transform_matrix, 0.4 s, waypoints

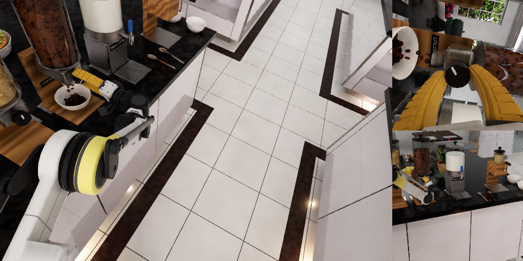R 154 837 1068, -71 71 0, -26 -26 93, 44. Camera 260 107 1681, 32 53 -79, 93 -31 17
matrix: -0.659 -0.256 -0.707 0.154 -0.658 -0.259 0.707 0.837 -0.365 0.931 0.002 1.068; gripper: 0.044

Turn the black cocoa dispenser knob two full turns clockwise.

matrix: -0.681 -0.189 -0.707 0.151 -0.682 -0.186 0.707 0.838 -0.265 0.964 -0.002 1.067; gripper: 0.056
